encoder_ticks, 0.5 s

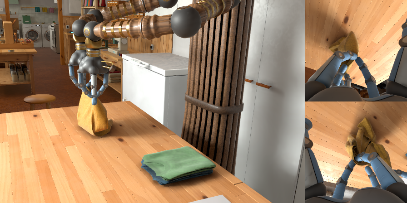R joints 41 73 -97 103 74 -82 -6, 653 -110 1070, 1 9 -100, 35 93 9, 182, tips 0 -142 158, 9 0 175, 0 60 179, -10 0 175. L joints 32 76 -98 97 77 -80 -44, 669 54 1070, -1 -8 -100, 35 93 -8, 191, tips 0 151 152, 9 0 175, 0 -60 179, -9 0 175. Torso joints 544. Base. Camera 1160 1313 1440, -52 -81 -28, -85 53 3
2510,2881,943,3221,2887,1113,1982,182,0,-142,158,9,0,175,0,60,179,-10,0,175,2415,2914,931,3153,2927,1142,1546,191,0,151,152,9,0,175,0,-60,179,-9,0,175,544,0,0,2048

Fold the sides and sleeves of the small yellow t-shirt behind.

2510,2881,943,3220,2887,1113,1982,182,0,-142,158,-3,0,167,0,60,179,2,0,168,2415,2914,931,3152,2927,1142,1545,191,0,151,152,-3,0,167,0,-60,179,3,0,167,544,1,0,2048
